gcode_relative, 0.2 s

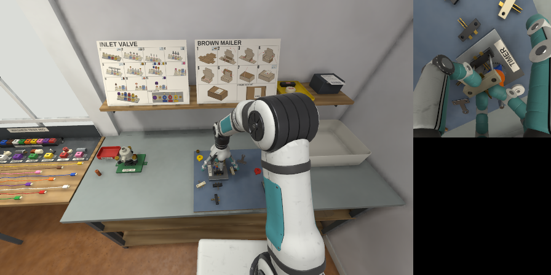R 551 130 129, -1 0 -100, 100 6 -1, 17, tips 0 -15 131, 90 -29 145, 10 14 132, -10 14 132, -95 -31 143. Base. Camera 24 189 857, 71 1 -71, 2 -100 0

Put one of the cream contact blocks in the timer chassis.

G91 G1 X-0.3 Y-0.1 Z-17.1 A0.0 B0.0 C0.0 S2.0
